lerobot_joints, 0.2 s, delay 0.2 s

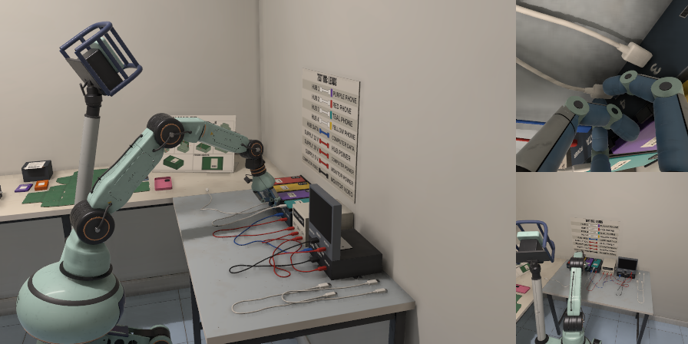R joints -18 26 77 -13 48 24, 618 164 27, 30 -1 -95, 95 0 30, 22, tips 0 28 102, 13 2 135, -14 5 136. Torso joints 74. Base. Camera 170 -1495 710, 22 93 -30, 97 -24 -2
{"j1.pos": -17.9, "j2.pos": 26.2, "j3.pos": 77.0, "j4.pos": -13.3, "j5.pos": 48.2, "j6.pos": 24.3, "grip.pos": 15, "thumb_x.pos": 0.0, "thumb_y.pos": 28.4, "thumb_z.pos": 101.7, "index_x.pos": 13.3, "index_y.pos": 2.1, "index_z.pos": 134.8, "middle_x.pos": -14.4, "middle_y.pos": 4.6, "middle_z.pos": 136.4, "t1.pos": 73.7, "forward.pos": 0.0, "left.pos": 0.0, "turn_left.pos": 0.0}

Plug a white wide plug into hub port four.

{"j1.pos": -17.9, "j2.pos": 26.3, "j3.pos": 76.8, "j4.pos": -13.3, "j5.pos": 48.2, "j6.pos": 24.2, "grip.pos": 4, "thumb_x.pos": 0.0, "thumb_y.pos": 28.1, "thumb_z.pos": 101.1, "index_x.pos": 1.3, "index_y.pos": 1.1, "index_z.pos": 133.8, "middle_x.pos": -3.5, "middle_y.pos": 2.1, "middle_z.pos": 135.4, "t1.pos": 73.6, "forward.pos": -0.2, "left.pos": 0.0, "turn_left.pos": 0.0}
